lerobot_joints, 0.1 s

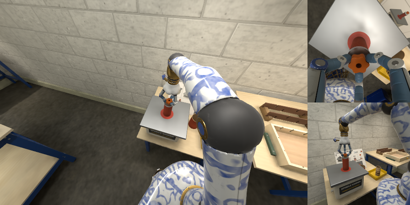R joints -63 25 -18 83 8 73 100, 374 379 329, -1 0 -100, 56 -83 -1, 34, tips 0 -25 145, 23 12 145, -21 13 145. Torso joints 510. Base. Camera -1 199 809, 49 40 -78, 63 -78 0
{"j1.pos": -63.2, "j2.pos": 25.5, "j3.pos": -18.3, "j4.pos": 82.7, "j5.pos": 8.5, "j6.pos": 73.3, "j7.pos": 99.8, "grip.pos": 24, "thumb_x.pos": 0.0, "thumb_y.pos": -25.4, "thumb_z.pos": 145.2, "index_x.pos": 22.6, "index_y.pos": 11.8, "index_z.pos": 144.9, "middle_x.pos": -20.8, "middle_y.pos": 12.8, "middle_z.pos": 144.6, "t1.pos": 510.4, "forward.pos": 0.0, "left.pos": 0.0, "turn_left.pos": 0.0}

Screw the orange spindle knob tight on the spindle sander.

{"j1.pos": -65.1, "j2.pos": 25.8, "j3.pos": -21.2, "j4.pos": 82.4, "j5.pos": 9.8, "j6.pos": 73.6, "j7.pos": 114.8, "grip.pos": 14, "thumb_x.pos": 0.0, "thumb_y.pos": 3.9, "thumb_z.pos": 129.0, "index_x.pos": -13.2, "index_y.pos": -6.4, "index_z.pos": 119.9, "middle_x.pos": 10.7, "middle_y.pos": -8.7, "middle_z.pos": 120.6, "t1.pos": 510.6, "forward.pos": 0.0, "left.pos": 0.0, "turn_left.pos": 0.0}
